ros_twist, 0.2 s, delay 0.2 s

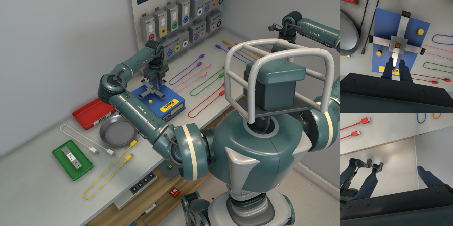R 463 -342 209, -1 -1 -100, 50 -87 0, 110. L 517 218 144, 0 -2 -100, 50 -87 1, 17. Base. Camera -384 358 1003, 64 -14 -76, -23 -97 -2

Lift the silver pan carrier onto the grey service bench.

right_twist: {linear: {x: 0.000, y: 0.000, z: 0.000}, angular: {x: 0.00, y: 0.00, z: 0.00}}
right_gripper: {position: 0.110}
left_twist: {linear: {x: -0.007, y: 0.005, z: -0.098}, angular: {x: 0.07, y: -0.02, z: -0.04}}
left_gripper: {position: 0.038}
cmd_vel: {linear: {x: 0.000, y: 0.000}, angular: {z: 0.00}}
